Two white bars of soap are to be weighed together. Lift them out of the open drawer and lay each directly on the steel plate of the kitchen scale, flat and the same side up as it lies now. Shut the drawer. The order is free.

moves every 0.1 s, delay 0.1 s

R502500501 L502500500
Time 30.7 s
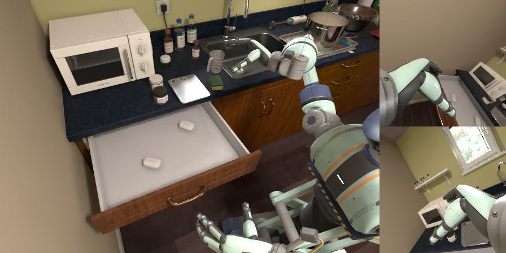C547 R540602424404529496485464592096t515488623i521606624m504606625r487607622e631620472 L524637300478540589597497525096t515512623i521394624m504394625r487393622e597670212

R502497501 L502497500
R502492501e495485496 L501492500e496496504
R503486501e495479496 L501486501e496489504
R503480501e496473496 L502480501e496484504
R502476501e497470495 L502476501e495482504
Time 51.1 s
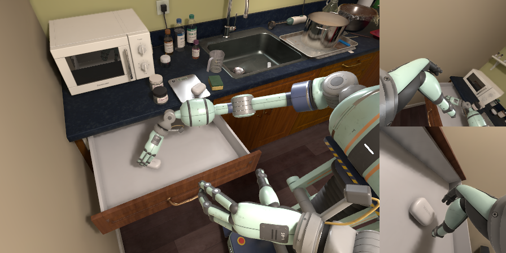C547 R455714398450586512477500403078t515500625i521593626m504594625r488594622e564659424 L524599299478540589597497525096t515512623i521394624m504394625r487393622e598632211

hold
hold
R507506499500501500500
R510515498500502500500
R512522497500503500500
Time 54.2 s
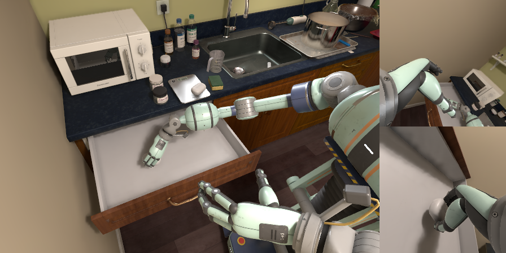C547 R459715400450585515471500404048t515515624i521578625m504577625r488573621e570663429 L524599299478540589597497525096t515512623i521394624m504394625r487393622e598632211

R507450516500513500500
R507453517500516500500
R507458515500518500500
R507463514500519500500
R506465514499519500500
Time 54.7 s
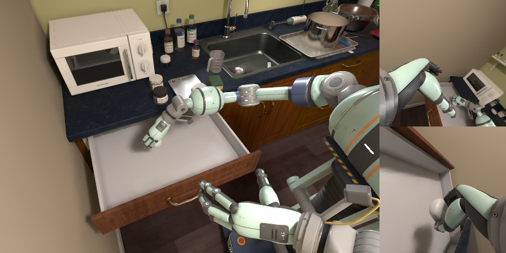C547 R462694408456585528448501415048t515515624i521578625m504577626r488573621e574658440 L524599300478540589597497525096t515512623i521394624m504394625r487393622e598632211

R506467515499519500500
R507467517500519500500
R508469518500519500500
R508470520500519500500
R508471522500519500500
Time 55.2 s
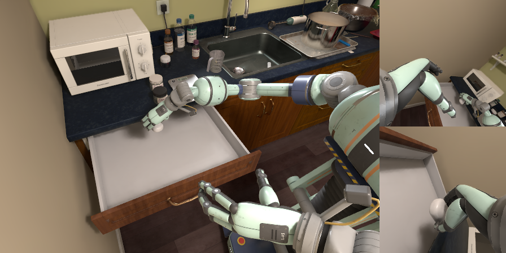C547 R466677417468586541421500439048t515515624i521578625m504577626r488573621e575653445 L524599300478540589597497525096t515512623i521394624m504394625r487393622e598632211

R509472523500519500500
R510475525500519500500
R510477526500519500500
R511479528500519500500
R512482530500518500500
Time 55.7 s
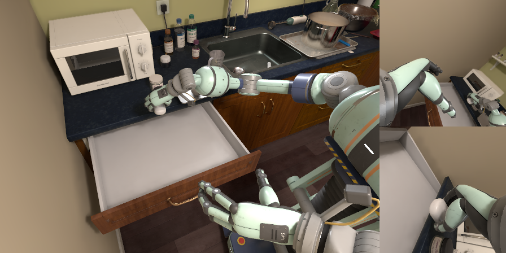C547 R471664431484586549405500470048t515515624i521578625m504577626r488573621e574649447 L524599300478540589597497525096t515512623i521394624m504394625r487393622e598632211

R512485532500519500500
R512489533501519500500
R513492533501519500500
R513495534500519500500
R513498535500518500500
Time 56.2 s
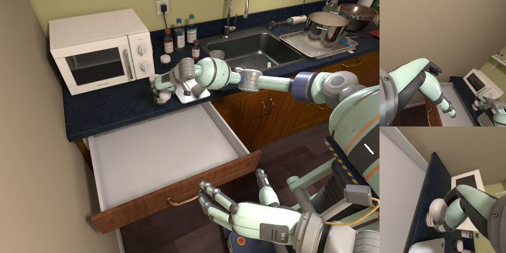C547 R477658448502586551400500505048t515515624i521578625m504577626r488573621e575645450 L524599300478540589597497525096t515512623i521394624m504394625r487393622e598632211

R513500535500518500500
R513501535500519500500
R513502534500519500500
R514502536500519500500
R514504537500519500500
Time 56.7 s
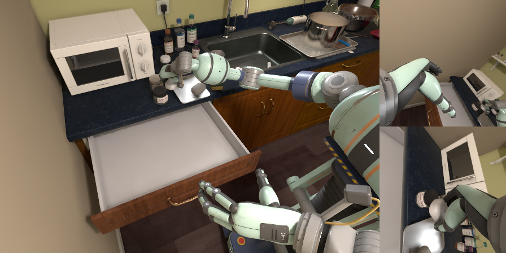C547 R484659467520586547408500539048t515515624i521578625m504577626r488573621e576644452 L524599300478540589597497525096t515512623i521394624m504394625r487393622e598632211

R516509541500518500500
R518515544500516500500
R517522541501512500500e499499499
R514526533500507500500
R511523522500503500500
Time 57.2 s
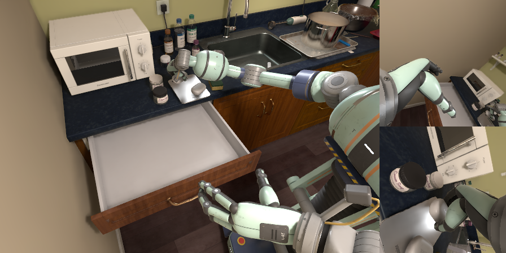C547 R492667488533586539423501563048t515515624i521578625m504577626r488573621e578642455 L524599300478540589597497525096t515512623i521394624m504394625r487393622e598632211

R507517511
R505509504
hold
hold
R502499500
hold
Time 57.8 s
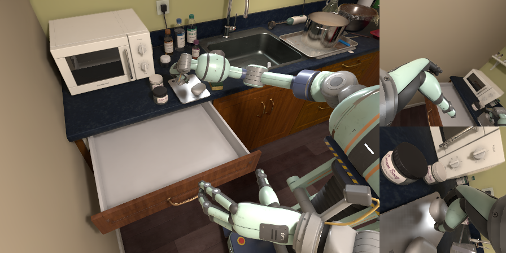C547 R494673493534586539423501564048t515515624i521578625m504577626r488573621e581644457 L524599300478540589597497525096t515512623i521394624m504394625r487393622e598632211

R503501499
R504507497
R504514496500501500500
R504518497
R503518498499501500500
R503514499
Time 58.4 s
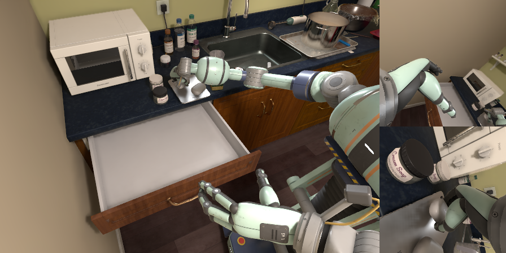C547 R495679492534586539424501565048t515515624i521578625m504577626r488573621e582646456 L524599299478540589597497525096t515512623i521394624m504394625r487393622e598632211

R503508499
R503504500500500500500
R503502500
hold
hold
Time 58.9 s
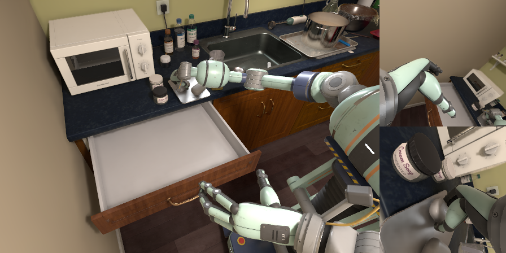C547 R495682491534586538424501565048t515515624i520578625m504577626r488573621e582648455 L524599299478540589597497525096t515512623i521394624m504394625r487393622e598632211

Rt500509499i500496500m500496499r500499500 L501499501
R504501500t500501500i500501500m500500501r500500501
Rt500499500m500501500r500501500
R503500500i500501500m500501500
R503499501t500500499i500501500m500501499r500502500
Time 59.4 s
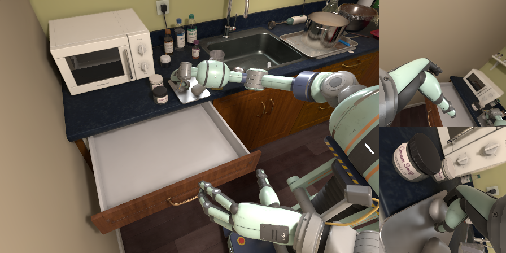C547 R495682491534586538424501565051t515513624i520579625m504579626r487574621e582648455 L524599299478540589597497525096t515512623i521394624m504394625r487393622e598632211

R503497501t500500499i500502500m500501500r500502500
R503491500t500496500i500505500m500505500r500506500
R502482499t500493501i501509500m500508500r500512500
R503473498i501507500m500506500
R504469495t500498500i501503500
